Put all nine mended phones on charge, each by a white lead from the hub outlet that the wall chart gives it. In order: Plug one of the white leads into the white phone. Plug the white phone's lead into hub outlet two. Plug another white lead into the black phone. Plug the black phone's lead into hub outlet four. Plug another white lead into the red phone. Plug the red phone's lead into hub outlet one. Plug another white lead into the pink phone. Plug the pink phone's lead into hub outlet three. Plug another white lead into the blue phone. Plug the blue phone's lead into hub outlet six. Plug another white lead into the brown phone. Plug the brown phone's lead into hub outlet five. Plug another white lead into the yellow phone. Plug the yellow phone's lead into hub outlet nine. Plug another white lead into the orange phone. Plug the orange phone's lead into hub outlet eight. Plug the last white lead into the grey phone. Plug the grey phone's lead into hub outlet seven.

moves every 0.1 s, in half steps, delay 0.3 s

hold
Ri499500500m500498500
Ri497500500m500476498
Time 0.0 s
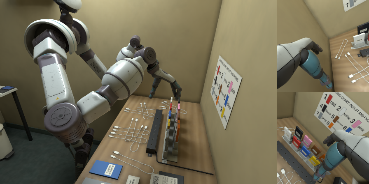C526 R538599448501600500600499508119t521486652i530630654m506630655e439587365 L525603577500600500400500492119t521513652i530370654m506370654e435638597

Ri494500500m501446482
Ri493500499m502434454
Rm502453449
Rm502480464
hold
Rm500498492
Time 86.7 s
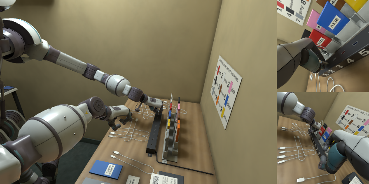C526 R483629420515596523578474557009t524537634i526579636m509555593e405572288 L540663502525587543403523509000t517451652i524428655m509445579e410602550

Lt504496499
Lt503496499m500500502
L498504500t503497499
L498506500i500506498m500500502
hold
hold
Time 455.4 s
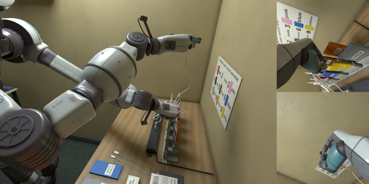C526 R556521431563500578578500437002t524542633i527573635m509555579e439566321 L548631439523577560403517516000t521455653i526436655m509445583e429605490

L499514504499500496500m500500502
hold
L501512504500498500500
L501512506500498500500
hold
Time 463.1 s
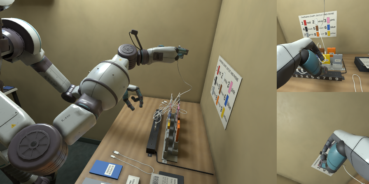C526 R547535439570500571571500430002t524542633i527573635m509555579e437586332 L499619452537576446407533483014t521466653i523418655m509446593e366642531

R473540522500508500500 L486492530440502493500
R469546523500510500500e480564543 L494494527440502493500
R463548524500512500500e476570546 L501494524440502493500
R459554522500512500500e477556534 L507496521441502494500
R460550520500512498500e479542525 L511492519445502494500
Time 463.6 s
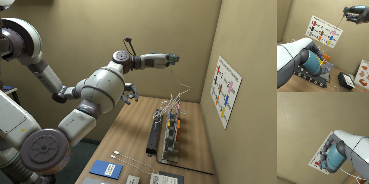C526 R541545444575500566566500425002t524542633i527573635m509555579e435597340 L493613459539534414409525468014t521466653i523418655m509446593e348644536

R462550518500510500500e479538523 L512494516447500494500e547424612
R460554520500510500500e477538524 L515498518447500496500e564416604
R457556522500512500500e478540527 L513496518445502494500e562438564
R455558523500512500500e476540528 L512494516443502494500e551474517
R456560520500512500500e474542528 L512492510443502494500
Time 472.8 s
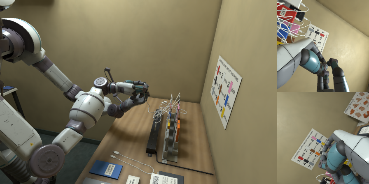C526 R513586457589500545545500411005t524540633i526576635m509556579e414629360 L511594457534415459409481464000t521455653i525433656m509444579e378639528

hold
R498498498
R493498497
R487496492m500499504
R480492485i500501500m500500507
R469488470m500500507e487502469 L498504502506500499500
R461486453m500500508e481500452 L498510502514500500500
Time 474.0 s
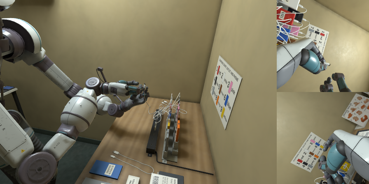C526 R502583443589501545545500411009t524537633i526579635m509555591e406628343 L511597457535423447409485461000t521456653i525433656m509444579e377636536

R511496381480492513500e466426363 L501540494559502506500
R517498378480490513500e460410362 L503536490559502506500
R516500376480490513500e454396363 L502534488560502507500
R516498376480490513500e447382370 L502532486560502507500
R517498378480488513500e436378382 L500536484557502506500
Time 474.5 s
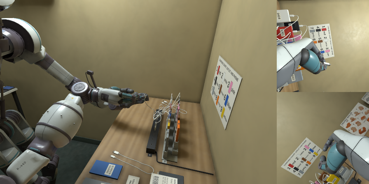C526 R500582413586515549550491414009t524537633i526579635m509555593e396611308 L512609454537461416409501459000t521455653i525433656m509444579e374630549

R517498378482486515500e419396403 L500532486557502504500
R517504378482484515500e408418422 L502538486557500506500
R517504380482480513500e407420433 L504534483557500506500
R517508382484474512500e417408441 L503532481558500508500
R520510386484468512500e429384446 L503524479558500508500
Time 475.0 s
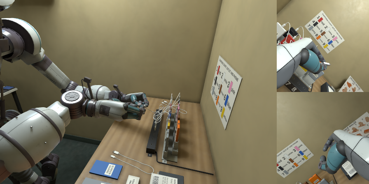C526 R504583380577535554562483423009t524537633i526579635m509555593e377583279 L512621450536513408407517466000t521455653i525433656m509444579e366640535

R519510392486462512500e451360455 L503520477555500506500
R515506421491466509500e478376471 L503514479545500506500
R511504454495474507500e498410486 L500512484535500505500
R510504468495480505500e503438493 L502504488531502504500
R506502469495480505500e502456498 L502504488529502502500
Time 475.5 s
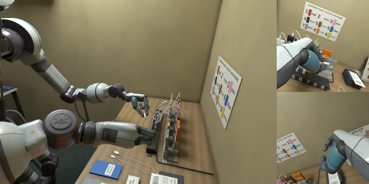C526 R508586351555552566583480447009t524537633i526579635m509555593e362553266 L512630445534560427406526478000t521455653i525433656m509444579e373641527

R502508473497482505500e502474500 L500508486531500504500
R503504481498488502500e504488501 L499508480533500503500
R504504487500490502500 L501510478535502505500
R505498491500492500500 L501512478541502506500
L502514473551502507500
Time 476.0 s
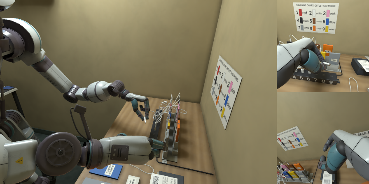C526 R509587344539556573592482465009t524537633i526579635m509555593e362542265 L513633442531579448405528486000t521455653i525433656m509444579e380639525

L502518469557502506500
L501518465559502506500
L505524463560500507500
L510532460560500507500
L518544459555502506500
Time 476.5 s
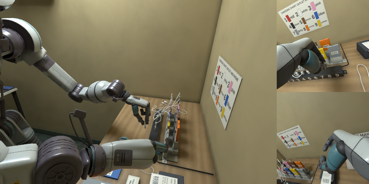C526 R510587342536556574593482468009t524537633i526579635m509555593e363542265 L513639437526596488404526501000t521455653i525433656m509444579e396632517

L524556456551502507500e557466433
L526554460543502506500
L526546468531502502500
L519536477516500502500
L512522486
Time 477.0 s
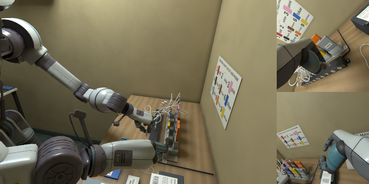C526 R510587342536557574593482468009t524537633i526579635m509555593e363542265 L517650428520591537402516513000t521455653i525433656m509444579e411624499

L507510495
hold
hold
hold
hold
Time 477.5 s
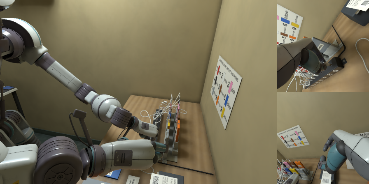C526 R510587342536557574593482468009t524537633i526579635m509555593e363542265 L521657425519586547402513514000t521455653i525433656m509444579e414622493

hold
L503504506492498499500
L506506511484494498500
L506508513482492499500
L508508513482494499500
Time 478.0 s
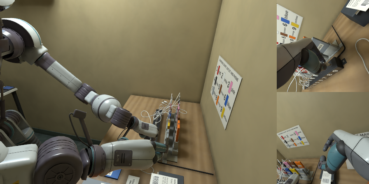C526 R510587342536556574593482468009t524537633i526579635m509555593e363542265 L521657425519588544402514514000t521455653i525433656m509444579e413623493

L508508511486496500500
L505506509490498501500
L505504507
L505506505
L503506504
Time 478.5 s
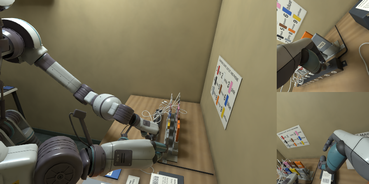C526 R510587342536556574593482468009t524537633i526579635m509555593e363542265 L523659427517593532401516506000t521455653i525433656m509444579e410625496

L502504502
L500504498512500496500
L497506490521500493500
L496508484525500492500e514490482
L494508487525500492500
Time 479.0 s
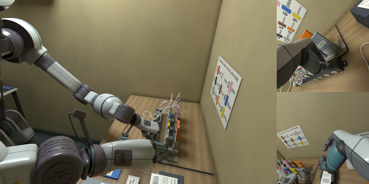C526 R510587342536556574593482468009t524537633i526579635m509555593e363542265 L524660428518592535402517507000t520455653i525433656m509444579e410625496

L497506492517500493500
hold
hold
hold
hold
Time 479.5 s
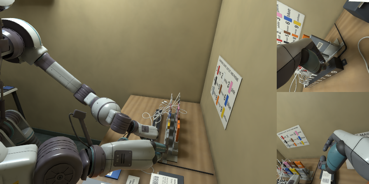C526 R510587342536556574593482468009t524537633i526579635m509555593e363542265 L523661426523584549403521510000t520455653i525433656m509444579e413623492

hold
hold
hold
hold
hold
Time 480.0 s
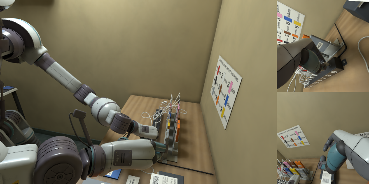C526 R510587342536556574593482468009t524537633i526579635m509555593e363542265 L523661426523584549403521510000t520455653i525433656m509444579e413623492

hold
L500506502
L501506504t504484495i503518493
L501508506500498502500i503519493
L500510502500496500500
